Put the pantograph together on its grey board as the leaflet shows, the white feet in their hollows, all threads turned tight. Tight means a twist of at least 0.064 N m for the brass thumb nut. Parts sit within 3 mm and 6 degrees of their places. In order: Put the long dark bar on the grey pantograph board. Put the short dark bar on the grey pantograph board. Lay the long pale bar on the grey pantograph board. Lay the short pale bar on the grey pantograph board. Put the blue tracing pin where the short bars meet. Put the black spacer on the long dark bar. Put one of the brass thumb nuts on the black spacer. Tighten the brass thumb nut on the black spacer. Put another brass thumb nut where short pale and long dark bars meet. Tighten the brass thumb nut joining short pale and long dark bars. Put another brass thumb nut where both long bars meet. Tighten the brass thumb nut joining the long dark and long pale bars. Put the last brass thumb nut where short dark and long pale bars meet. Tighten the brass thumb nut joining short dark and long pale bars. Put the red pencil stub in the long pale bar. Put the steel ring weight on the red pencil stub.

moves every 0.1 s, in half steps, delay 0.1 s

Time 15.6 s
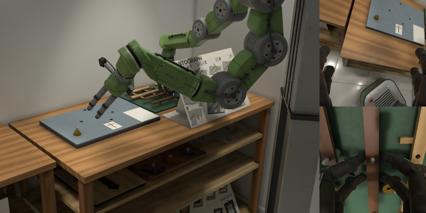C522 R511693778500600500433500574019t518483646i518518646m482518646r482482646e549600718 L459630586467573560562469572126t518574647i518426647m482426647r482574647e549614566

Rt500499500i500495500m500495500r500504500
Rt500503499i500495499m500495499r500505499
Rt500512495i500483493m500483493r500517493
Rt500521490i500474486m500473486r500528485
R502496498t500523489i500470483m500470483r500531483
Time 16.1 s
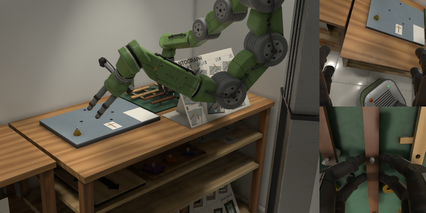C522 R511693778500600500433500575015t518484646i518515646m482515646r482484646e549600718 L459630586467573560562469572126t518574647i518426647m482426647r482574647e549614566

R502488498
R502478498i500471484
R502462498t500521490
R504446497500498500500m500471485
R502426498500494500500
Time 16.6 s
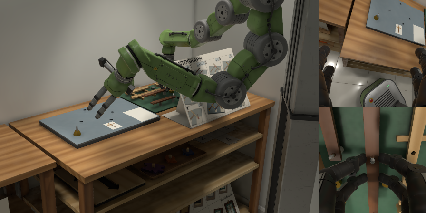C522 R511687778500600500433500574014t518485646i518515646m482515646r482485646e551601716 L459630586467573560562469572126t518574647i518426647m482426647r482574647e549614566

R501414496500488500500
R501412494498480500500
R501414494498474498500
R501424494498472498500
R501434494498474500500e498494500 Le498498500
